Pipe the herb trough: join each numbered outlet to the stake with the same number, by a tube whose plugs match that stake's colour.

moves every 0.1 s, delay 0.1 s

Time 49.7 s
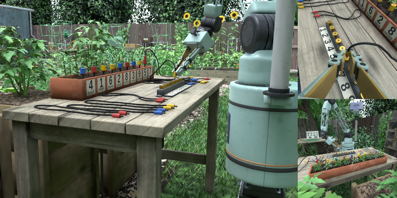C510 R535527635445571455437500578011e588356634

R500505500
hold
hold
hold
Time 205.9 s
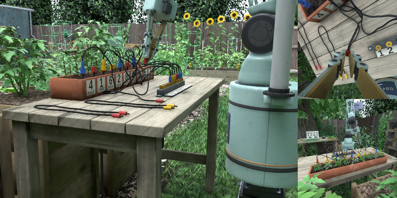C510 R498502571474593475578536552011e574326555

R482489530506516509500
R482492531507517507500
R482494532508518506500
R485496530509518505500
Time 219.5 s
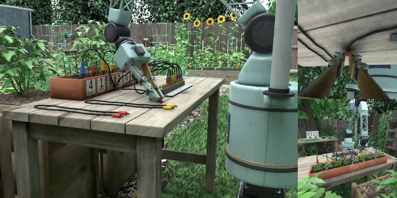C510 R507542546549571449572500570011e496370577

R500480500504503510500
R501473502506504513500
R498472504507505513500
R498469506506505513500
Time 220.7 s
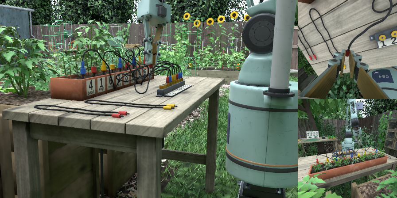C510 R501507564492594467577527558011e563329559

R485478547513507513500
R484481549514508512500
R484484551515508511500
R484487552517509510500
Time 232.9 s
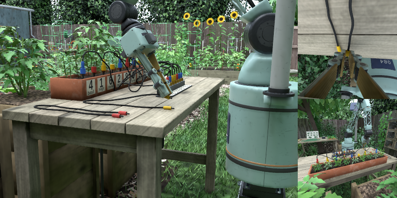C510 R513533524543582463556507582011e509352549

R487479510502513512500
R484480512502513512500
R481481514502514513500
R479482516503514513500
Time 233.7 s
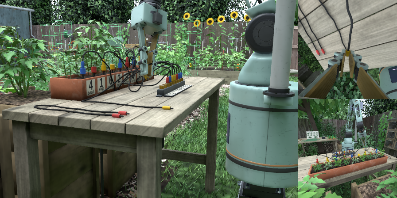C510 R495515538491592463580529552011e551331553

R471488524506516511500
R472490526507516509500
R473492527508516508500
R475494528509517507500
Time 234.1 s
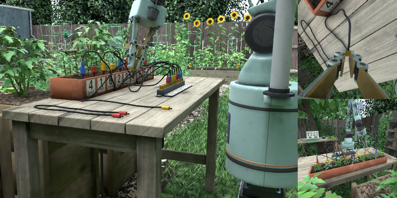C510 R482511550471592475586536536011e559329551

R478496528510517506500
R483497528511517505500
R488498528512516503500
R493499527513516501500
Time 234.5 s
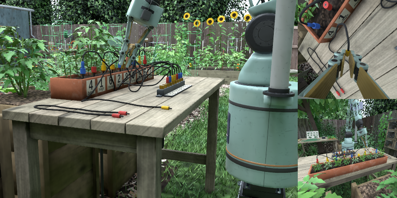C510 R475510562462592496590538519011e560328548

R498500526513516499500
R504500525513516497500
R509500523513515496500
R514501520513515495500
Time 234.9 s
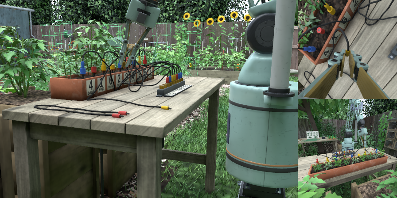C510 R476510573467592520594533504011e559328544

R518501518513515494500
R523500515513515493500
R528501514512514492500
R532502512511514491500
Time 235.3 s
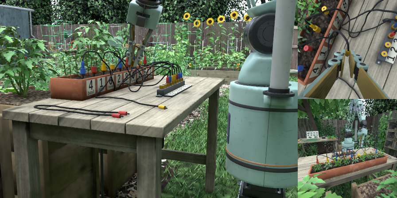C510 R486510581481589542596526488011e555329540

R535504512511514490500
R537506511511514488500
R536508511510514487500
R534512510509513487500
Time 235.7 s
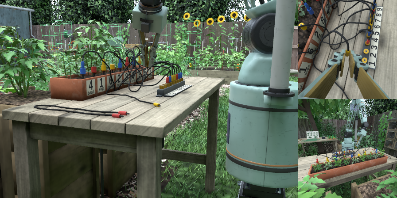C510 R500512585500584555595517474011e548331537

R532517509509512487500
R525522507508510488500
R517524505506508489500
R509523502504506491500
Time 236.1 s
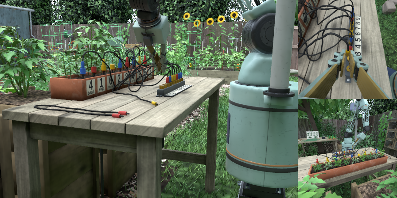C510 R513519589523575562591505460011e528340536

R504520501503505494500
R501512500
hold
R500500499
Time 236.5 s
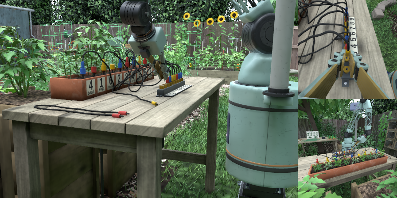C510 R515526590533570563589500454011e511351536

hold
hold
R500503500
R500507500
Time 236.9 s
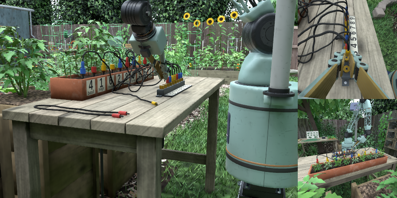C510 R515526590532571563589500455011e511351536

R499508500
R499507500
R500506500
R500505501
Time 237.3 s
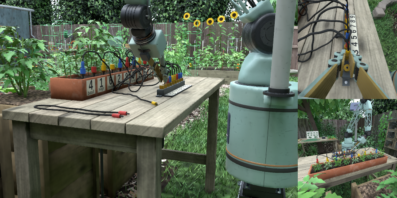C510 R514529590532571563589500455011e508353536

hold
hold
hold
R501507501
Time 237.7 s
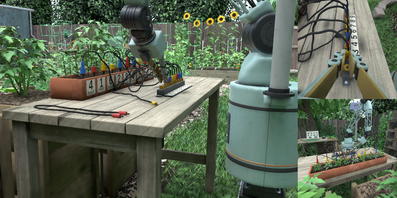C510 R514530590532570563589500455011e507354536

R501511501499500501500
R501513501498500501500
R501516502496500501500
R501516502
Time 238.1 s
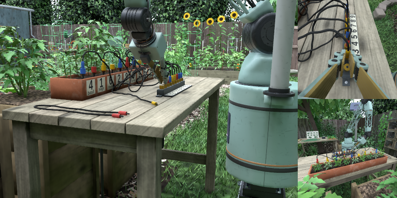C510 R514531589532570565589501455011e505355535

hold
hold
R500506500498500501500
R499502500
R499501500
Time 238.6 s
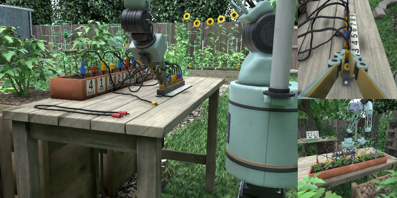C510 R515532590532570564589500455011e503356536

R499500499499500501500
R499500499500500500500
hold
hold
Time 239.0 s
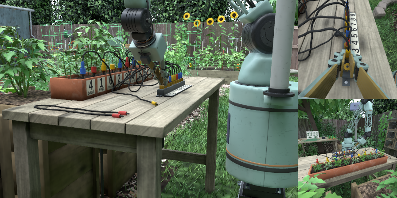C510 R515532590532570563589500455011e504356536

R499500499500500500516
hold
hold
hold
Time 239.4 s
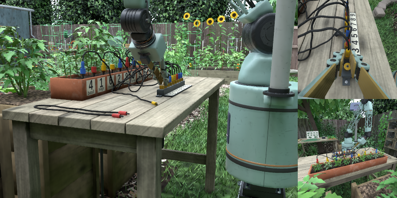C510 R514532589532570563589500455027e504356536

R500499500
R498495496
R496489491
R492482484
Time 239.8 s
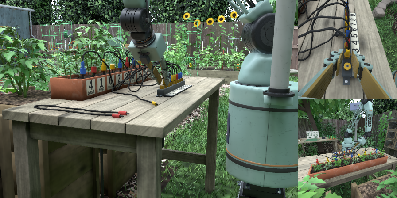C510 R514531589532570563589500455027e505355535

R489476479499500501500
R487472478497497504500
R485471480495494507531
R481475481493491510500
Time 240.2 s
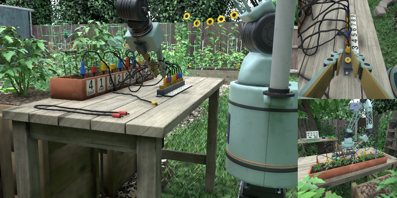C510 R509521581529572563590502457027e517346529

R477480483491490512500
R474486484491489513500
R471492486490489513500
R468497487490488512500
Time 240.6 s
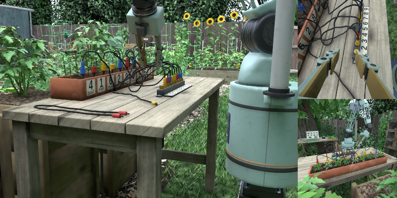C510 R500512573507582557594513469057e541334529

R466499489489488512500
R466501487488488512500
R467502488487488512500
R470503487486488511500
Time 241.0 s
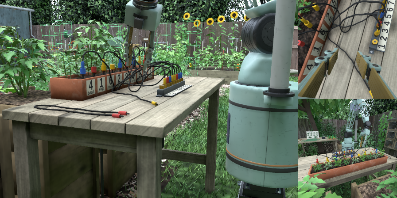C510 R486511567485589543595525483058e551330533

R474503488486488509500
R480501486485488507500
R486500485484488506500
R495499484483489505500
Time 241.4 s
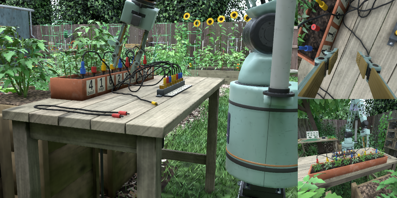C510 R473513560467593517594534494058e554329541

R502500483482489502500
R509500482483488500500
R518503482484487498500
R525505483485487496500
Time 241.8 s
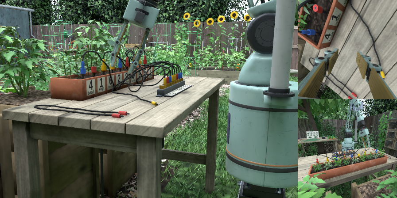C510 R474513554464593493593536500058e556329547

R529507483485487493500
R531510484486487491500
R532511486487487490500
R530513487488487489500
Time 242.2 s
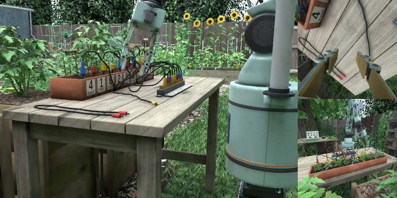C510 R486516547475592469595530511058e553331555

R527514488489486488500
R522516489490487487500
R517517490490487486500
R513518490490486486500
